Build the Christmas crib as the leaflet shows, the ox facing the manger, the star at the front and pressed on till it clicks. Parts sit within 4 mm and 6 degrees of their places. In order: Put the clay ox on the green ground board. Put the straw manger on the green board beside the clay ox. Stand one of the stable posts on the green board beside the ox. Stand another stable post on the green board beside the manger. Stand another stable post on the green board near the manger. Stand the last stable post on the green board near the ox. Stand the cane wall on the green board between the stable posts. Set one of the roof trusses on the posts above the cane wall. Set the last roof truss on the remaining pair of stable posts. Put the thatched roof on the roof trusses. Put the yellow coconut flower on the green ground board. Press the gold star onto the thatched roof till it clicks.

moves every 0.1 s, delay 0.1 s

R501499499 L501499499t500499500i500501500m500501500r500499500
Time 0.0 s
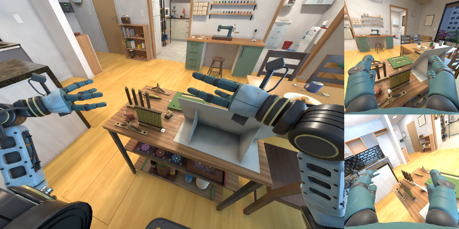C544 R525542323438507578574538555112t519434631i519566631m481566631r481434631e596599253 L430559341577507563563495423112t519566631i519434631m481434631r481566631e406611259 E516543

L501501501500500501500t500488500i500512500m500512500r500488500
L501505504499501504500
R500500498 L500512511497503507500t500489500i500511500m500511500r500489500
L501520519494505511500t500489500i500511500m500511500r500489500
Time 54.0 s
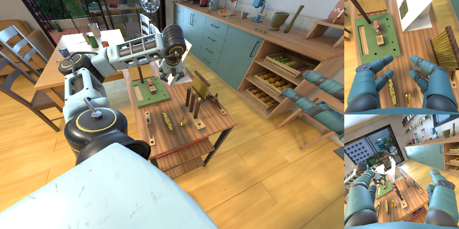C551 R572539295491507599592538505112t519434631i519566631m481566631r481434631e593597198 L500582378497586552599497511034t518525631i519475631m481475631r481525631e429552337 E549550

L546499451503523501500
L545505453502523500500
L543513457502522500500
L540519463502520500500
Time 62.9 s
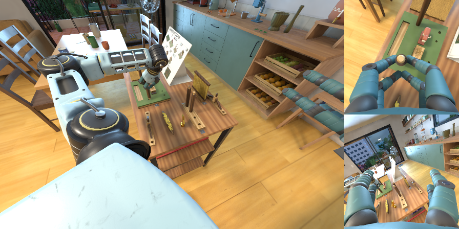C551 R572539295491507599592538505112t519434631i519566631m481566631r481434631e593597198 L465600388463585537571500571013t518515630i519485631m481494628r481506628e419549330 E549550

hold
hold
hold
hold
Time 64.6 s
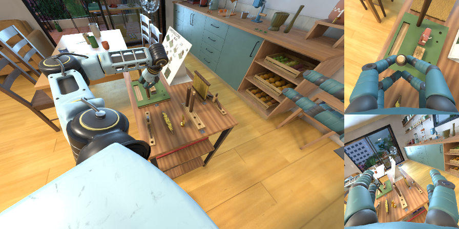C551 R572539294491507599592538505112t519434631i519566631m481566631r481434631e593597198 L465600388462585536571502571013t518515630i519485631m481494628r481506628e420550330 E549550

L500505498
L500505499
L500506499
L500506499
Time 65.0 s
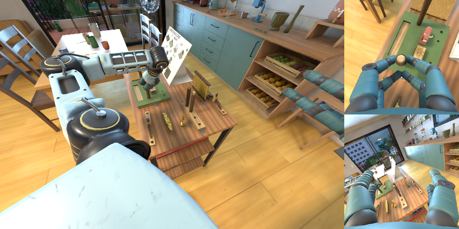C551 R572539294491507599592538505112t519434631i519566631m481566631r481434631e593597198 L465602388461585536571502571013t518515630i519485631m481494628r481506628e420550330 E549550

L500506498
L500505498
hold
hold
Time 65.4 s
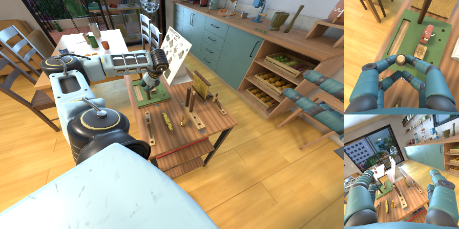C551 R572539295491507599592538505112t519434631i519566631m481566631r481434631e593597198 L465604388461585536571502571013t518515630i519485631m481494628r481506628e420550330 E549550

L500499499
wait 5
Lt500495499i500510497m500503499r500497499
Lt500498500i500503499m500501500r500499500
Lt500501500i500499500m500499500r500501500
Lt500503500i500497500m500497500r500503500
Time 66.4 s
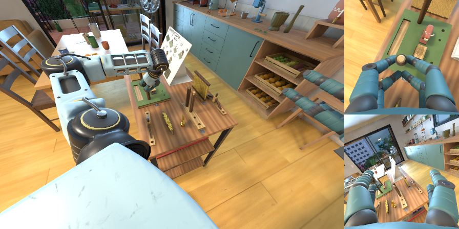C551 R572539295491507599592538505112t519434631i519566631m481566631r481434631e593597198 L465604388461585536571502571015t518515631i519484631m481493629r481507629e420550330 E549550

Lt500505500i500495500m500495500r500505500
Lt500508500i500493500m500489502r500511502
Lt500505500i500495500m500488502r500511502
Lt500502500m500490502r500510502
hold
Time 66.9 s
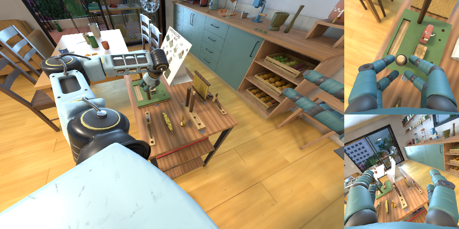C551 R572539295491507599592538505112t519434631i519566631m481566631r481434631e593597198 L465604388461585536571502571028t518523631i519478631m481484630r481516630e420550330 E549550

Lm500496501r500504501
hold
hold
L500495498
L502491496
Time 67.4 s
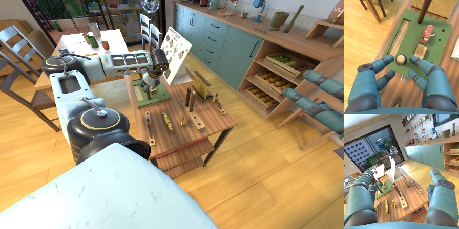C551 R572539295491507599592538505112t519434631i519566631m481566631r481434631e593597198 L465604388461585536571502571029t518522631i519477631m481478631r481522631e420550330 E549550

L505484494
L509480492500502500500t500503500i500498500m500497500r500503500
L515479489500505500500
L521481486500509500500
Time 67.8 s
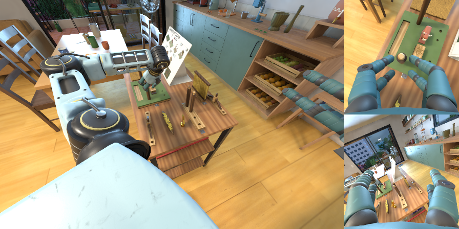C551 R572539294491507599592538505112t519434631i519566631m481566631r481434631e593597198 L467600387462585536571502570030t518523631i519477631m481477631r481522631e420550330 E549550

L527486484501514500500
L531490483501518500500
L533493482501521499500
L535495482501522499500
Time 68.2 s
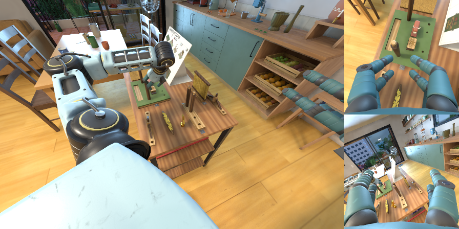C551 R572539295491507599592538505112t519434631i519566631m481566631r481434631e593597198 L475595382468585542581502558034t518525631i519475631m481475631r481525631e422550332 E549550

L535496482501522499500
L535496482501521500500
L535495482501521500500
L535495482501522499500
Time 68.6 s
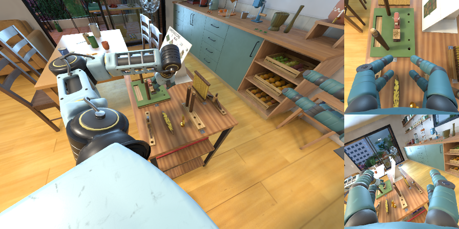C551 R572539295491507599592538505112t519434631i519566631m481566631r481434631e593597198 L490593375482584551595501532034t518525631i519475631m481475631r481525631e425552334 E549550

L535495482501522499500
L535495482501522499500
L535495482501522500500
L535495483501522500500
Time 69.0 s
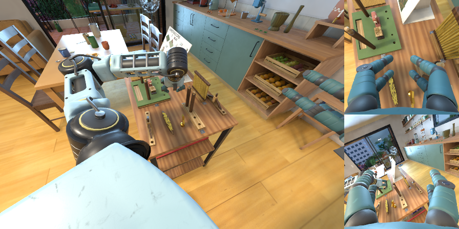C551 R572539295491507599592538505112t519434631i519566631m481566631r481434631e593597198 L501592370495583555600500509034t518525631i519475631m481475631r481525631e428553336 E549550

L535495483501522499500
L535495483501521499500
L532496483501520499500
L530498485501519499500
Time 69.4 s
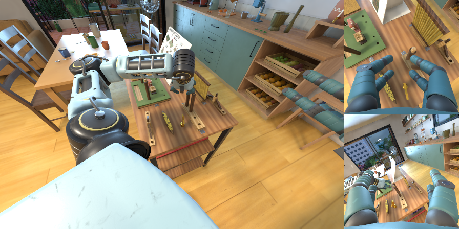C551 R572539295491507599592538505112t519434631i519566631m481566631r481434631e593597198 L514590364510583555598500482034t518525631i519475631m481475631r481525631e433555339 E549550

L523501488501515499500
L517504491500511500500
L509505494500506500500
L504505497
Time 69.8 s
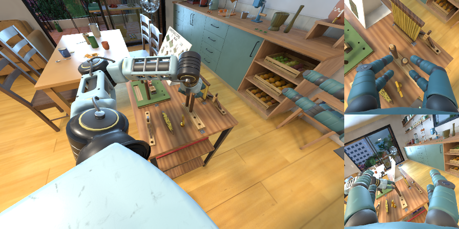C551 R572539295491507599592538505112t519434631i519566631m481566631r481434631e593597198 L523590360521582553593500463034t518525631i519475631m481475631r481525631e437557341 E549550

hold
L499501499
hold
hold
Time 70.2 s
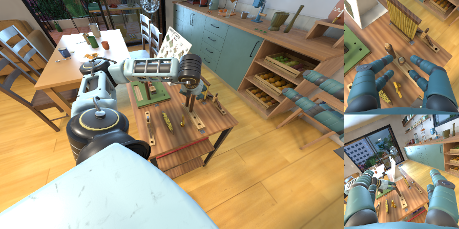C551 R572539294491507599592538505112t519434631i519566631m481566631r481434631e593597198 L525592360522582552592500461034t518525631i519475631m481475631r481525631e437557341 E549550

hold
L500503498
L500508498
L500516498
L499522498
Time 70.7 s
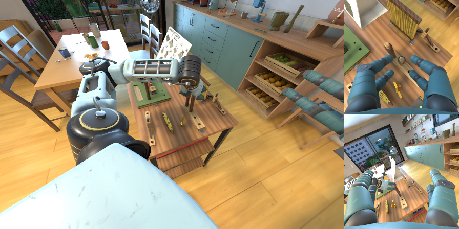C551 R572539295491507599592538505112t519434631i519566631m481566631r481434631e593597198 L525594360522582552592500461034t518525631i519475631m481475631r481525631e437558341 E549550

L499525498
L499523498t500494500i500507500m500506500r500494500
L500517498t500497500i500503499m500502499r500498499
L500511499t500496499i500508498m500508498r500492498
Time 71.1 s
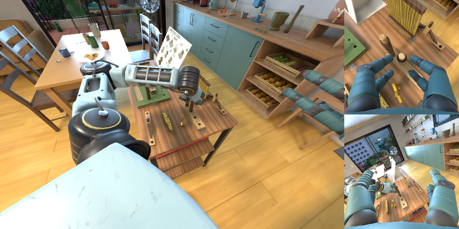C551 R572539295491507599592538505112t519434631i519566631m481566631r481434631e593597198 L525602359522582552592500461029t518523631i519478631m481477631r481523631e436559340 E549550

L500505499t500495500i500505500m500505500r500495500
Lm500504501r500496501
Li500503501m500503501r500497501
Lt500496500i500504500m500504500r500496500
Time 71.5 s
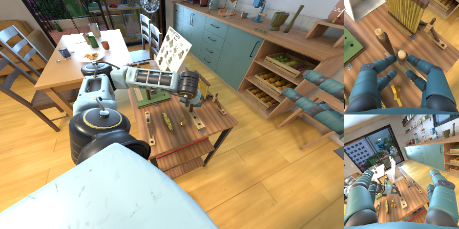C551 R572539295491507599592538505112t519434631i519566631m481566631r481434631e593597198 L525604359522582552592500461019t518518631i519483631m481482631r481518631e436560340 E549550

Lt500498500i500504499m500503499r500497499
Lt500495498i500508497m500507497r500493497
Lt500494497i500511495m500509496r500491496
Lt500492497i500512495m500510496r500490496
